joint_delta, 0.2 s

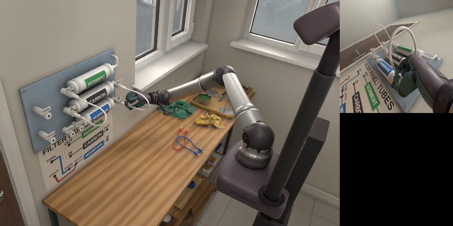R joints 43 76 40 69 -111 -71 26, 695 8 321, 59 70 -40, -1 51 86, 0, tips 18 36 104, 19 52 106, 7 44 65, -9 41 58, -21 41 52. Torso joints 804. Camera -39 939 1108, 38 -73 -57, -85 -51 9

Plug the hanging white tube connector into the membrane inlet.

R489510499475503497509500t502520489i504481487m500501498r500501498l500500499
